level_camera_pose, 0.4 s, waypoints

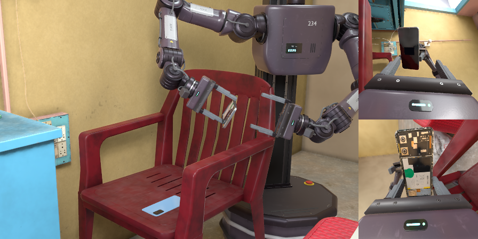R 156 303 1367, 87 48 -12, -48 88 5, 75. L 258 303 1336, -95 -31 2, 31 -95 5, 95. Camera 1056, 0 24 97, 100 0 0
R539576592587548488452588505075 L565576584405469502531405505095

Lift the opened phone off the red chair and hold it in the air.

R553571591593536490464593496067 L557572583407464505536407504095
